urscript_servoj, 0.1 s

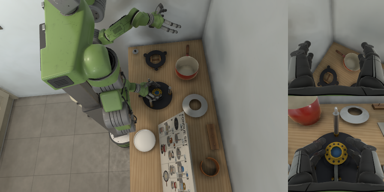R joints -85 -46 36 82 95 99 -13, 293 -64 829, 80 -12 -59, -15 -99 0, 51, tips 18 -34 146, 18 34 147, -18 38 147, -18 -37 147. L joints -16 -62 72 115 127 91 -91, 457 200 1163, 79 21 -58, 26 -96 0, 126, tips 18 74 147, 18 -74 147, -18 -74 147, -18 74 147. Torso joints 810. Base. Camera 207 -603 2040, -1 40 -91, 96 -24 -11
servoj([-1.4920, -0.7945, 0.6219, 1.4265, 1.6615, 1.7364, -0.2335]) # right
rq_move(151) # right
set_thumb([0.018, -0.034, 0.146]) # right
set_index([0.018, 0.034, 0.147]) # right
set_middle([-0.018, 0.038, 0.147]) # right
set_ring([-0.018, -0.037, 0.147]) # right
servoj([-0.2799, -1.0859, 1.2640, 2.0148, 2.2193, 1.5922, -1.5925]) # left
rq_move(0) # left
set_thumb([0.018, 0.074, 0.147]) # left
set_index([0.018, -0.074, 0.147]) # left
set_middle([-0.018, -0.074, 0.147]) # left
set_ring([-0.018, 0.074, 0.147]) # left
set_torso([0.810])
set_base([0.000, 0.000, 0.0000])

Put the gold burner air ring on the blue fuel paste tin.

servoj([-1.4907, -0.7934, 0.6202, 1.4254, 1.6642, 1.7325, -0.2316]) # right
rq_move(147) # right
set_thumb([0.018, -0.036, 0.146]) # right
set_index([0.018, 0.036, 0.147]) # right
set_middle([-0.018, -0.002, 0.134]) # right
set_ring([-0.018, 0.002, 0.134]) # right
